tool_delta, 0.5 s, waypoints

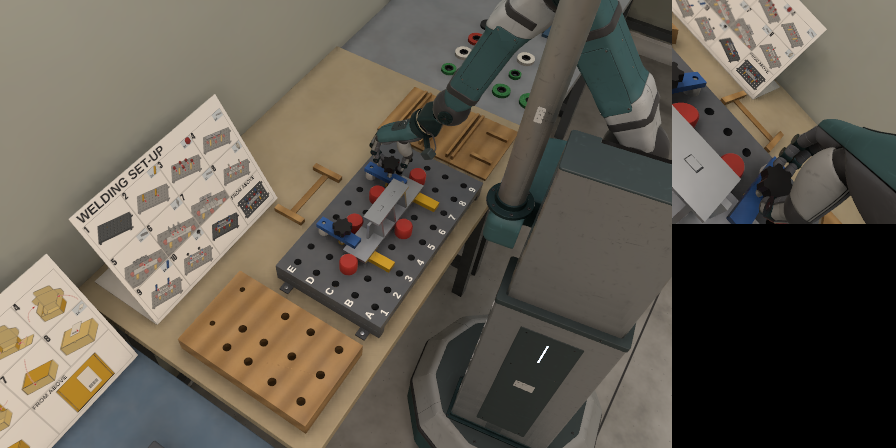R 127 1100 996, 1 100 -1, -89 1 46, 33, tips 15 22 124, 23 69 125, 6 70 125. Base. Camera 2050, 0 80 60, 100 0 0

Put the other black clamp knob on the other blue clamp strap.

R499500513500500500485t502521495i498488497m500491497
